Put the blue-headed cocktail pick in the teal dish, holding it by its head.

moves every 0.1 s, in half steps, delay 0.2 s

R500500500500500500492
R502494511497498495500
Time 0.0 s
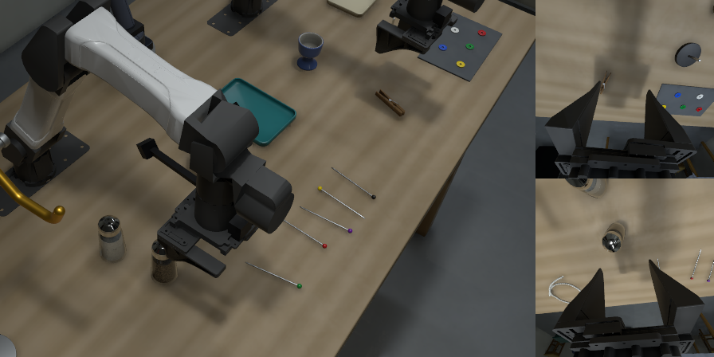C551 R492717397498600502559500580075 L580719517498600501559500580075

R502486529494498489484
R502476560488496479500
R503466590483492472492
R504464613480490467500
R505468617480492467492
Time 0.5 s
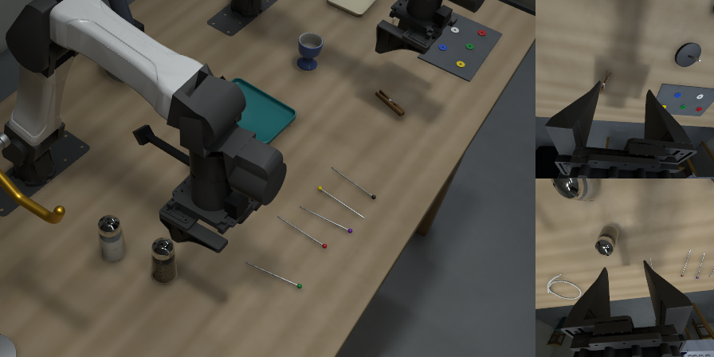C551 R493714405507600497558499582051 L580719517498600501559500580075

R503478619482492468500
R499484618481492470492
R501490618480492469500
R506494615478492467492
R508498602478494465500
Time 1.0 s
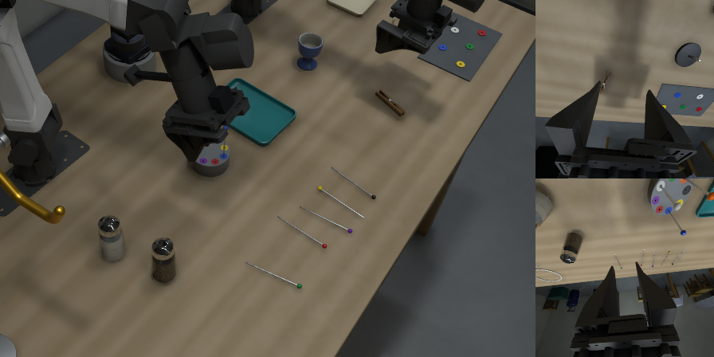C551 R494708435536592483549497587035 L580719517498600501559500580075

R509502589479492463500
R511506567480492467500
R510510543481494472500
R510512520486494477500
R509510508489496482500
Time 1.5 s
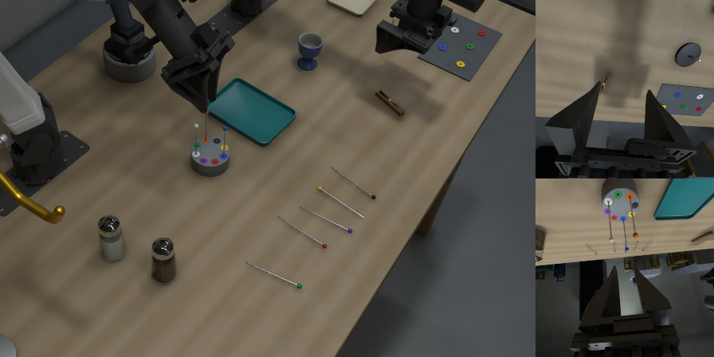C551 R497708456560575473543498590027 L580719517498600501559500580075

R508506502492498488500
hold
R502502498
R500502498
hold
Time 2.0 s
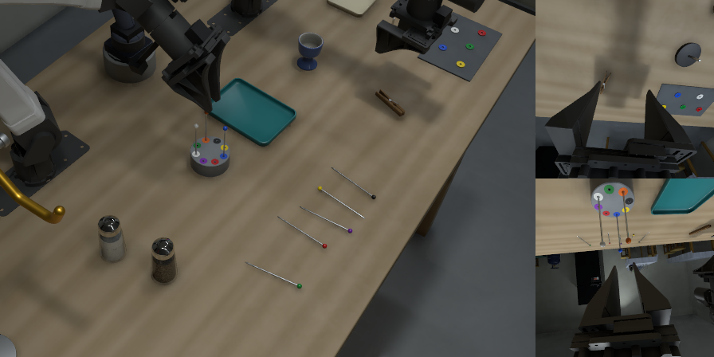C551 R499710459570565469540500591027 L580719517498600501559500580075

hold
R500502498500498500497
R504512493
R509524487
R516534483
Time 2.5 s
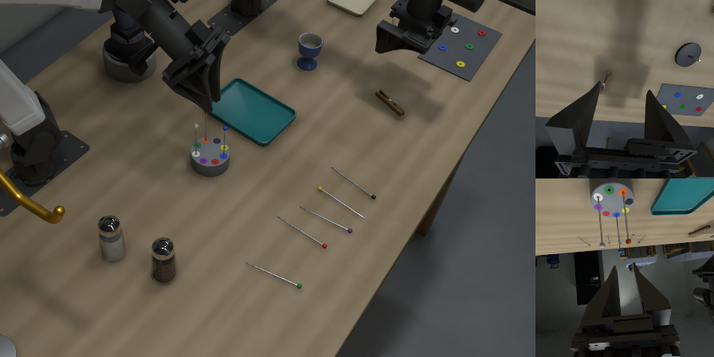C551 R499710458570564470540500592027 L580719517498600501559500580075

R520536482
R520534483
R517528485500502502500
R512520490
R507514495
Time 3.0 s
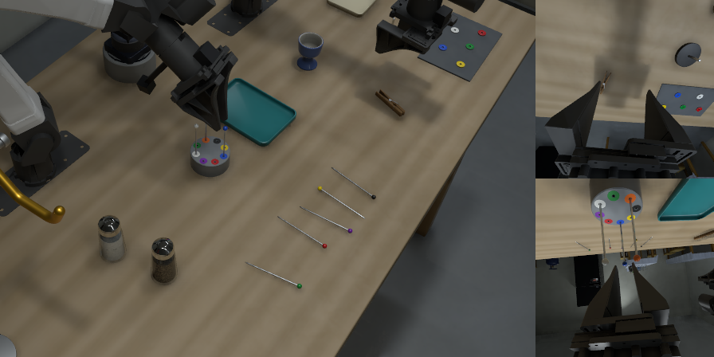C551 R503717455570564470540500592024 L580719517498600501559500580075

hold
R502506500
hold
hold
hold
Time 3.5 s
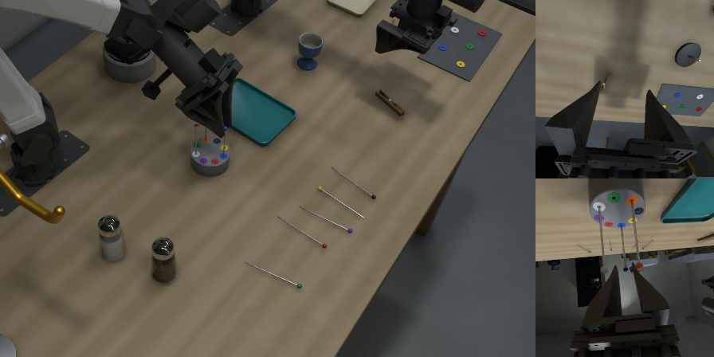C551 R505719454570565469541500591024 L580719517498600501559500580075

R500504498500498500497
hold
R498502500500500500497
hold
R500500498500500500497
R500500498
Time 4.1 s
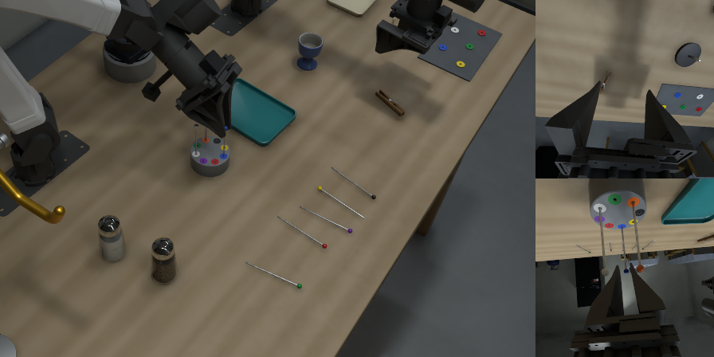C551 R505720454570565469540500592018 L580719517498600501559500580075

R500500502500500500497
hold
R500500498500500500497
hold
R500500502500500500497
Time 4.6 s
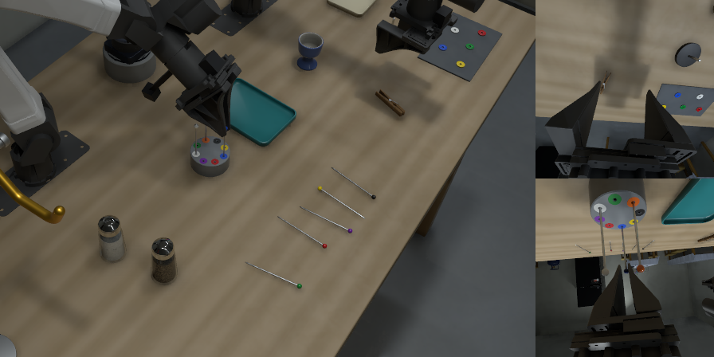C551 R505720454570565469540500592008 L580719517498600501559500580075

hold
R500494498
R500482498
R500468500
R500452500
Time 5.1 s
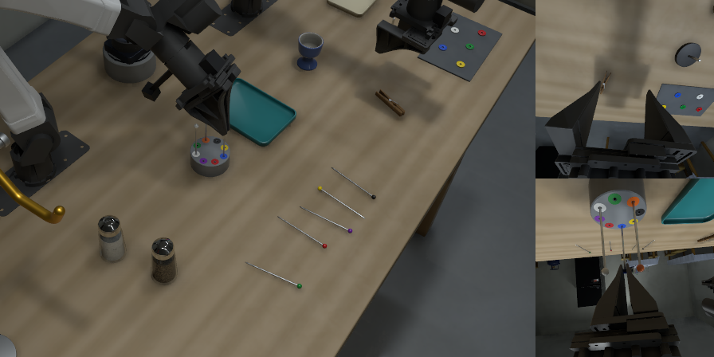C551 R505719453570565469540501592007 L580719517498600501559500580075

R500444502
R500446500
R500462498
R500480500
hold
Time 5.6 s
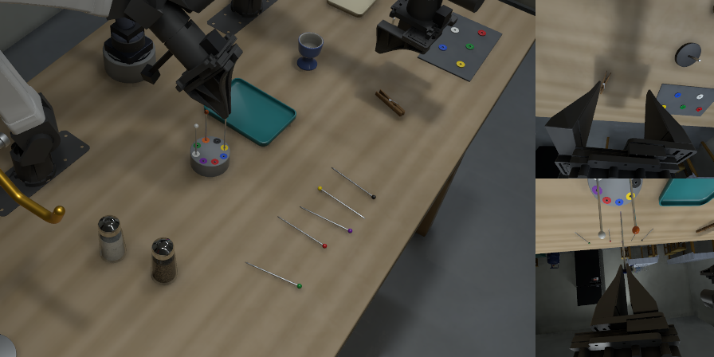C551 R505709453570565469540501592007 L580719517498600501559500580075

hold
hold
R504494509503500507500
R510492520507502514500
R520492534512502523500
R524498545515502529500
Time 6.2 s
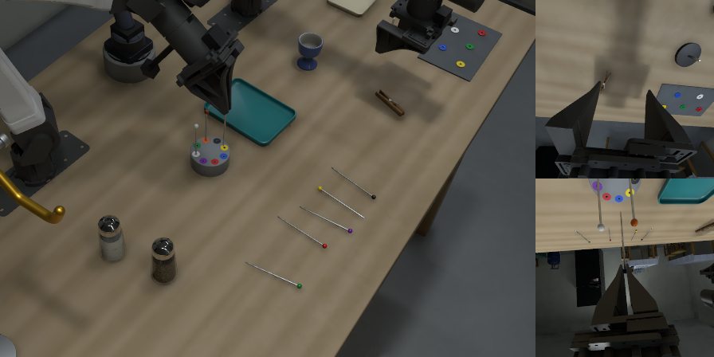C551 R505707455567567470540501592007 L580719517498600501559500580075

R525504558516502534500
R524508564516502534500
R526512564516502534500
R528516563516502534500
R530522563516502534500
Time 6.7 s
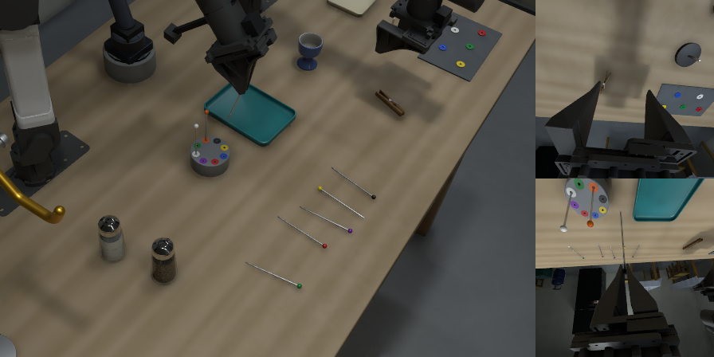C551 R511707467548585478542500591007 L580719517498600501559500580075

R529528561516502534500
R526534556516502534500
R521538549516502534500
R514538542516502532500
R511538529513502527500
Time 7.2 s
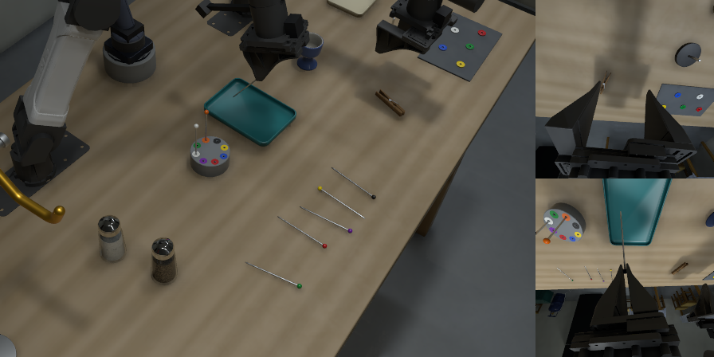C551 R518713481522597489543500590007 L580719517498600501559500580075

R505532515510502522500
R505528507507502516500
R504520503504502509500
R502514502503502505500
hold
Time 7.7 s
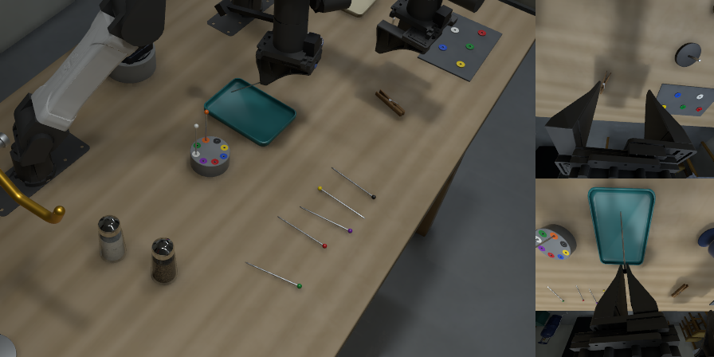C551 R520721487504600498545500590007 L580719517498600501559500580075

hold
R500504500500500502500
hold
hold
R499526496506500511500
R498554489510500520500
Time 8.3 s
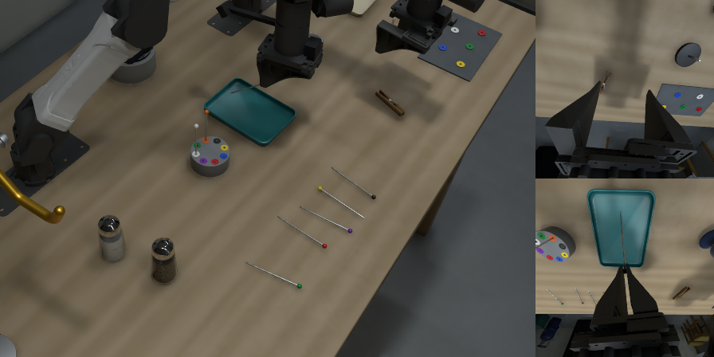C551 R520722487502600499545500589007 L580719517498600501559500580075

R509578485510500522500
R522582484509500516500
R523570488506500511500
R514558493504500511500
R509542494
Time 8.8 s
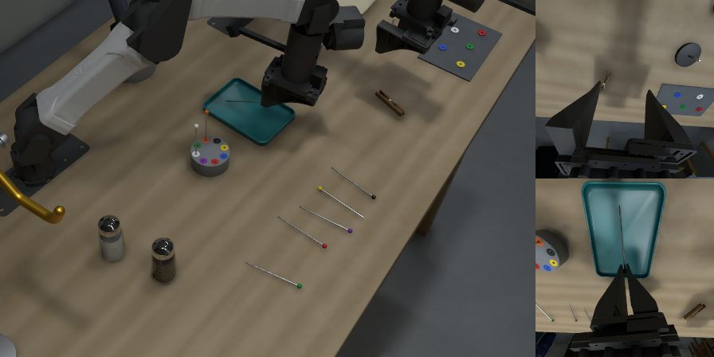C551 R522734485490599505545499589007 L580719517498600501559500580075

R507528495
R507518497500500502500
hold
hold
hold
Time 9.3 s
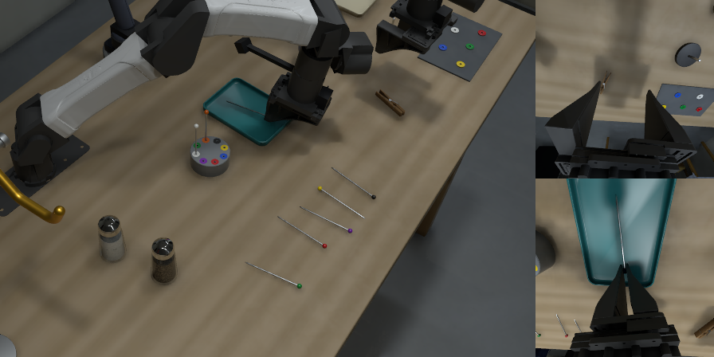C551 R523740484485599508545500589007 L580719517498600501559500580075

R507512497498500498509
hold
hold
R505512497
R505510497
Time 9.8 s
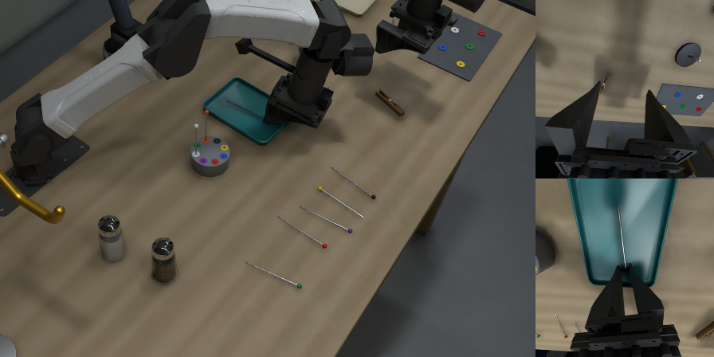C551 R523741484485598508545500589016 L580719517498600501559500580075

R503496496498500498500
R499478496497500495510
R488448489496500491500
R475424483494502487511
R459414482
R447422481498500491510
R446442483
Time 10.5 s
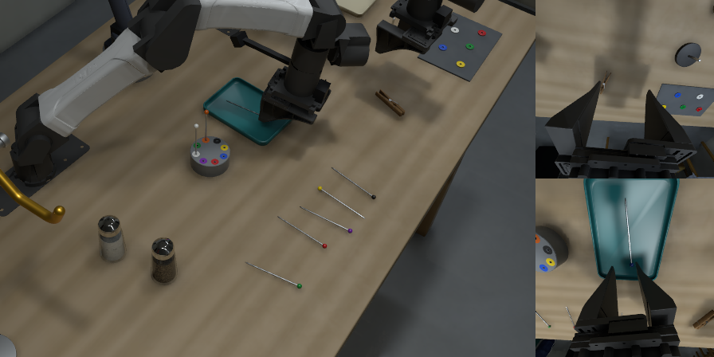C551 R521733482488599505545501589035 L580719517498600501559500580075

R452458486498500498500
R469476494
hold
hold
hold
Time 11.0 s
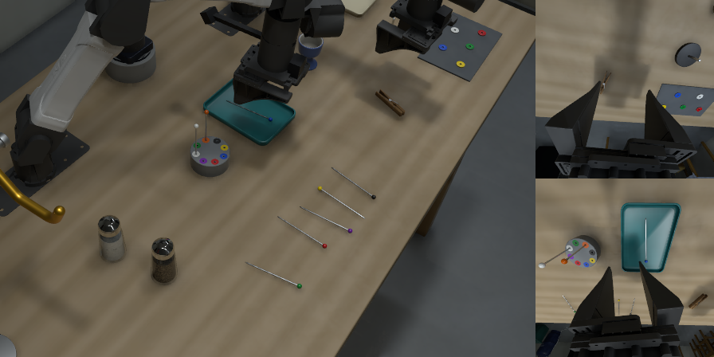C551 R510720478492600504545500589045 L580719517498600501559500580075

hold
hold
hold
hold
hold
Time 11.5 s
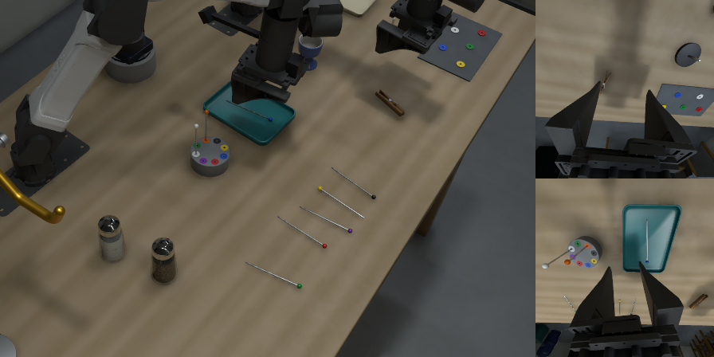C551 R509720478492600504545500589045 L580719517498600501559500580075

hold
hold
hold
hold
hold
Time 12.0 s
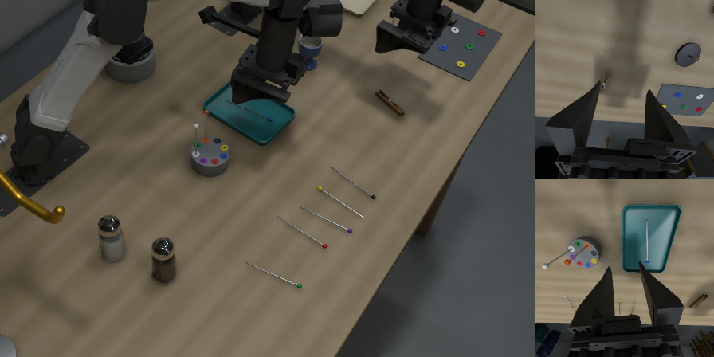C551 R509720478492600504545500589045 L580719517498600501559500580075

done
